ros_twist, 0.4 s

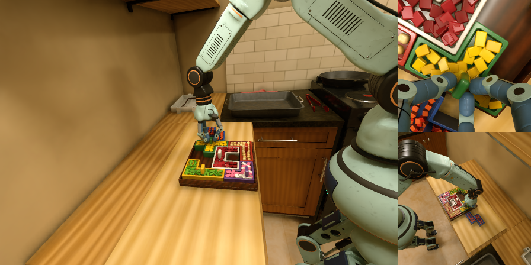R 490 1 69, -10 7 -99, 95 29 -8, 14, tips 0 -19 146, 9 9 143, -10 9 143. Base. Camera 191 582 439, 46 -76 -46, -88 -46 -11

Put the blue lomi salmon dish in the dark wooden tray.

twist: {linear: {x: 0.004, y: -0.013, z: 0.077}, angular: {x: -0.02, y: -0.01, z: 0.00}}
gripper: {position: 0.018}
thumb: {thumb_x: 0.000, thumb_y: -0.006, thumb_z: 0.000}
index: {index_x: 0.006, index_y: 0.004, index_z: 0.003}
middle: {middle_x: -0.003, middle_y: 0.004, middle_z: 0.000}
cmd_vel: {linear: {x: 0.000, y: 0.000}, angular: {z: 0.000}}
